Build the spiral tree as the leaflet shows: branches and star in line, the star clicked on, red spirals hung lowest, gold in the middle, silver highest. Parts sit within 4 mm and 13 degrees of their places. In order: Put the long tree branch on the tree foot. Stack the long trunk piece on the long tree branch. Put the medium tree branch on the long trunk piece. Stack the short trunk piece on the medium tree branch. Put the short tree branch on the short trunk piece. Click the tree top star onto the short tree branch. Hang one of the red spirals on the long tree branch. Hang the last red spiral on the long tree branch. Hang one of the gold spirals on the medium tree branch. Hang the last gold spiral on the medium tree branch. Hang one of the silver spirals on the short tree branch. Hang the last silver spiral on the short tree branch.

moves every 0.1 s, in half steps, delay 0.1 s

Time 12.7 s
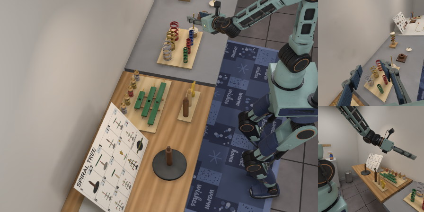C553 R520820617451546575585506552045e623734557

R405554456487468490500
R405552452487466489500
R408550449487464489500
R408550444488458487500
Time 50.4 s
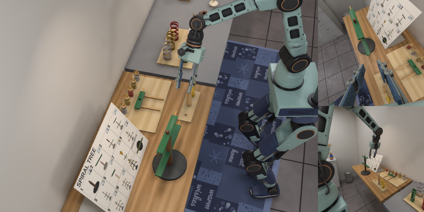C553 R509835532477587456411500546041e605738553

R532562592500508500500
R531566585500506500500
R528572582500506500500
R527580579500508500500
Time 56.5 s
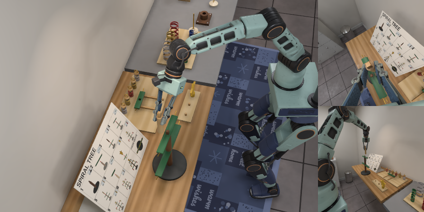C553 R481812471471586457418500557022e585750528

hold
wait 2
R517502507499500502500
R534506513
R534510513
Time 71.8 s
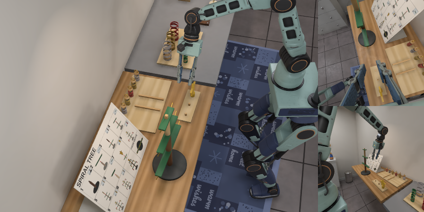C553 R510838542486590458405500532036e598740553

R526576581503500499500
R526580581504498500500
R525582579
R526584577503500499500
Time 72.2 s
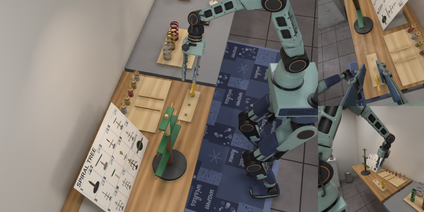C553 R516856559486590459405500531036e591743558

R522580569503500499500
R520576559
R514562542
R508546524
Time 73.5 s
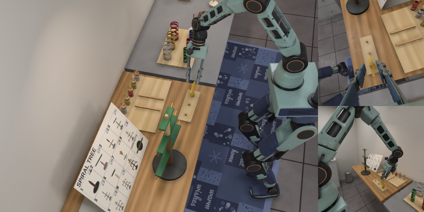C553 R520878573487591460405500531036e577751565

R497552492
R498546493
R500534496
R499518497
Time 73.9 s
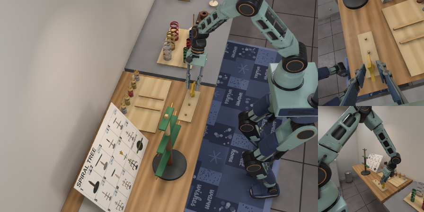C553 R520889571487591459405500531036e571756567

hold
hold
hold
R500500500500500500464
hold
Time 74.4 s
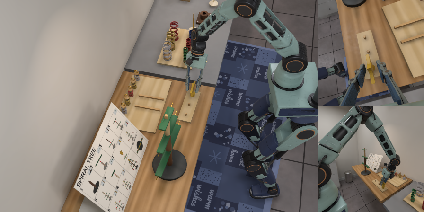C553 R520890571487591460405500531036e571756567

hold
hold
hold
hold
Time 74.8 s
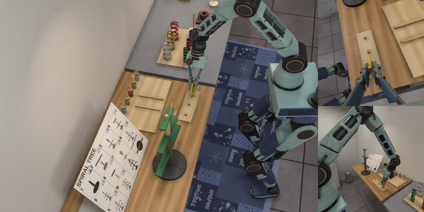C553 R520890571487591460405500531009e571756567

hold
hold
R500482500
R500466500
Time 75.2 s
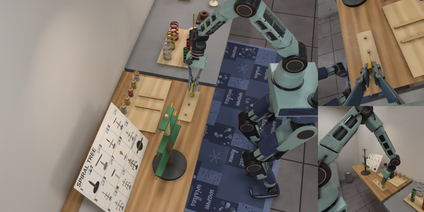C553 R520890571487591460405500531009e572756567

R501452498
R500444496
R499424491
R496404483
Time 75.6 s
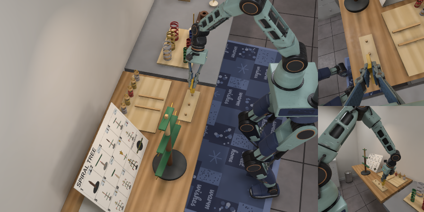C553 R520878571487591460405500531009e580749564

R494394472
R491394462
R489396453
R487400445500502500500
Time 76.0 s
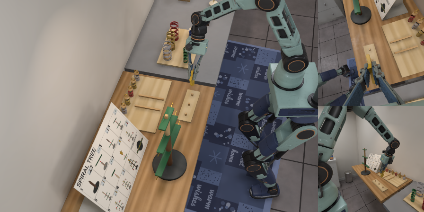C553 R518855564487591460405500531009e594741558

R488404437
R486408432
R483412429498500499500
R482418424
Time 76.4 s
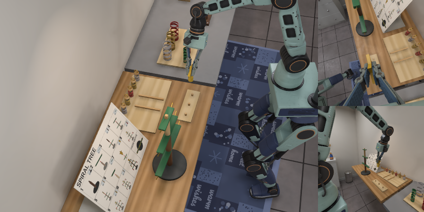C553 R515834550486591461405499532009e604738555

R482422420498502499500
R481424417
R481426413
R479428410
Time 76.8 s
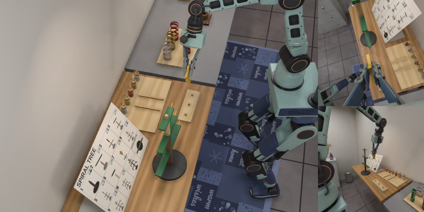C553 R511816532486591461406500533009e607737552

R478434410
R478440408497502501500
R478444403
R477446401
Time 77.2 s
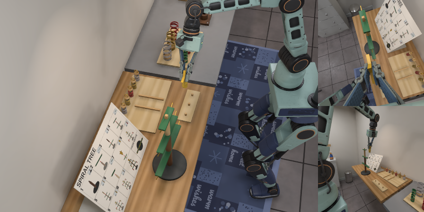C553 R506802512486591461406500534009e602739547

R475452400
R472458397
R473468399498502499500
R476480409e457530451
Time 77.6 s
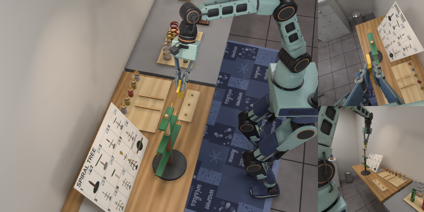C553 R500792490486591461406500534009e592744539

R479492427e468528451
R484504448e480522464
R490504477e492510482
R496500494e501502496
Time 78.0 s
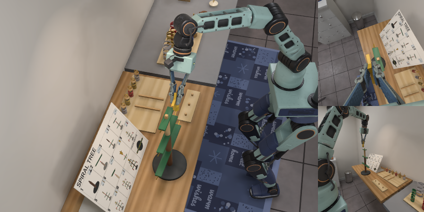C553 R496791475486591461406501535009e586749530

R502500501499500502500
R499500502
hold
hold
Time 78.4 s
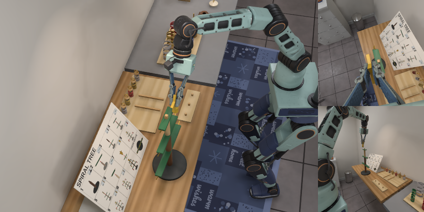C553 R496791475485591460406500535009e587748530

hold
hold
R486500497
R471502491e468528479
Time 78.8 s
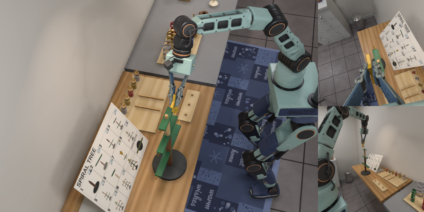C553 R495790475485591461406500535009e586749530

R461506489
R464508488
R474510494
R489516496
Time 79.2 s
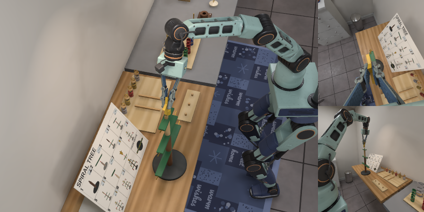C553 R487792473486591461406500535009e577757526

R496518499
R500516500
R500510500
hold
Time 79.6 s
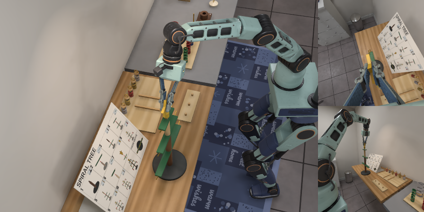C553 R487796473485591460406500535009e578756526

hold
R500510500
R500522500
R500524500
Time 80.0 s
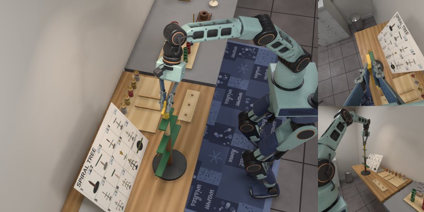C553 R487798473485591461406500535009e579755526

R500520500
R498528499
R496536499
hold
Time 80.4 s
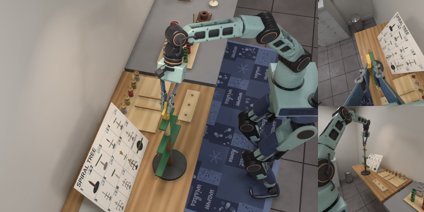C553 R488799473484590459406499535009e580754527

hold
hold
R494522500
R494510500
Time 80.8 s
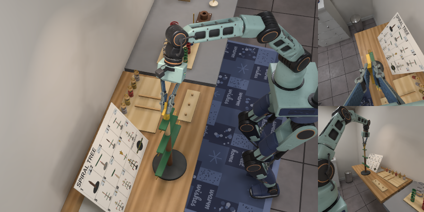C553 R487799473484590459406499535009e580754527

R496498500
R500488500
R500486500
R500492500
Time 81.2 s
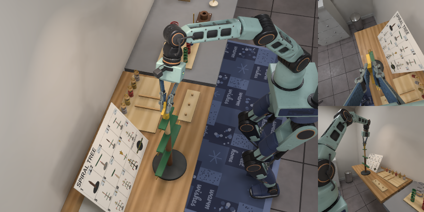C553 R487797473485591461406500535009e578756526

hold
hold
R500508500
R500516500
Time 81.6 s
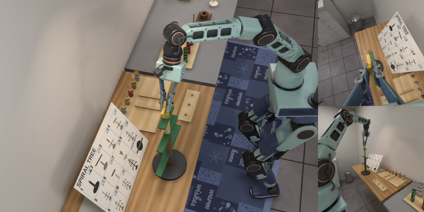C553 R487797473485591461406500535009e578756526

R500512500
hold
R499504502503500499500
hold
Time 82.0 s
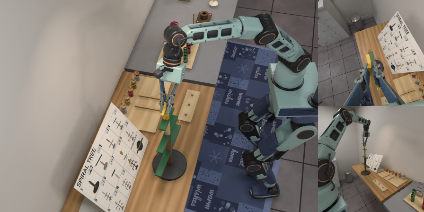C553 R487798473485591460406500535009e579755526

hold
R500504500500500500528
hold
hold
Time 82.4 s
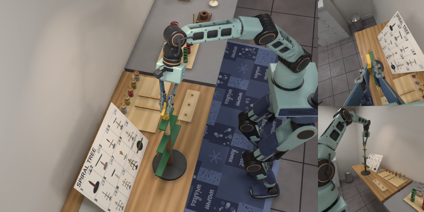C553 R487799473485591460406500535016e579755526

R500500500
hold
hold
R500498500
